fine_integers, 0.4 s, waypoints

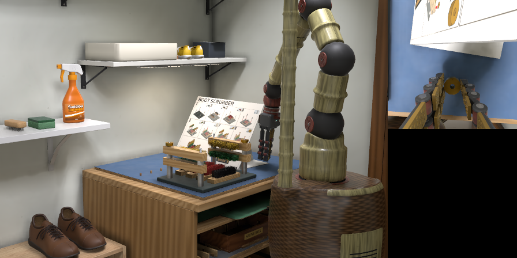R 429 -12 76, 10 5 -99, 49 -87 1, 27. Base. Camera -1406 1107 541, 91 -39 -17, -40 -92 1
42906,-1202,7596,-30136,-7907,-1706,2719,0,0,0

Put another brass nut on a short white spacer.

39750,4013,14742,-28034,-13745,-1981,1737,41,-20,-1
